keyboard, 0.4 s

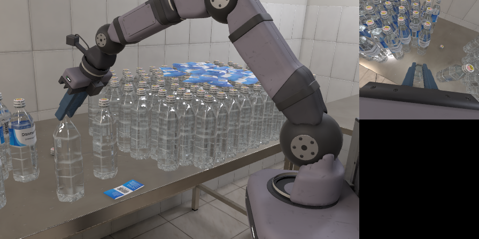R -303 291 924, -54 78 32, 51 0 86, 24. Camera 562, 1 31 95, 100 -4 0

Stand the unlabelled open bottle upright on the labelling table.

> a1 f14 x24
